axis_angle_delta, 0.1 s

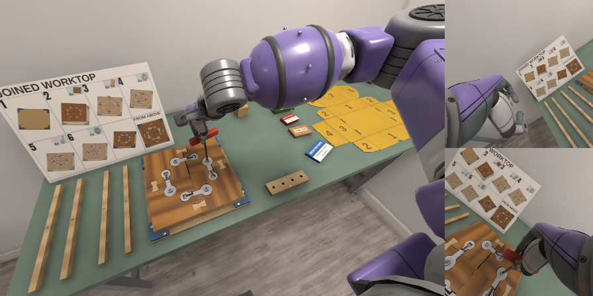R 478 -97 163, 0 0 -100, 99 14 0, 12, tips 13 32 124, 20 57 126, 3 59 125, -12 60 123. L 396 401 408, 0 0 -100, -100 0 0, 12, tips 18 -28 106, 18 -66 108, 6 -43 74, -10 -40 65. Base. Head -22 49. Camera 140 -29 505, 61 -24 -76, -37 -93 0

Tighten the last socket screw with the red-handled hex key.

right position: 0.3 0.0 -0.1; rotation: -0.03 0.01 -1.00 16.5; gripper: 0.0; thumb: 0.6 4.2 -2.2; index: -0.1 -2.5 -1.2; middle: 0.1 -1.0 -0.5; ring: 0.1 -1.0 -0.4
left position: 0.0 0.0 0.0; gripper: 1.2; thumb: 0.0 0.0 0.1; index: 0.0 0.1 0.0; middle: 0.0 0.0 -0.1; ring: 0.0 0.0 -0.1
head: 0.1 0.0
